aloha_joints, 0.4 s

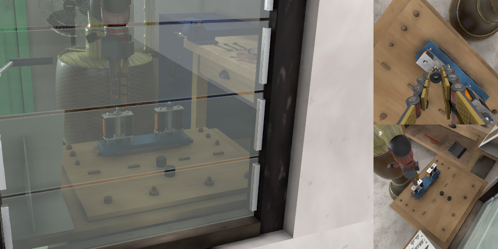R joints 15 0 38 105 0 37 -57, 472 -118 177, 0 0 -100, -67 74 0, 19. Torso joints 254. Base. Camera 1772 -566 596, -83 43 -34, 45 89 2
[0.263, 0.001, 0.659, 1.831, -0.002, 0.647, -0.995, 0.15, 0.254, 0.000, 0.000, 0.000]

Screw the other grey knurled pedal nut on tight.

[0.265, 0.018, 0.672, 1.827, -0.002, 0.621, -0.997, 0.00, 0.254, 0.000, 0.000, 0.000]
